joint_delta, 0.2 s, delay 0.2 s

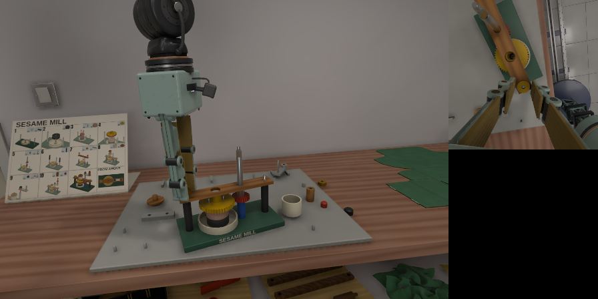R joints 56 28 125 0 26 53, 369 -493 141, 0 0 -100, -95 32 0, 37. Torso joints 160. Base. Camera -128 -547 372, 95 -7 -30, -10 -99 -6

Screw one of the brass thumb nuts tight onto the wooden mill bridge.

R500501497498506135501 B500500500
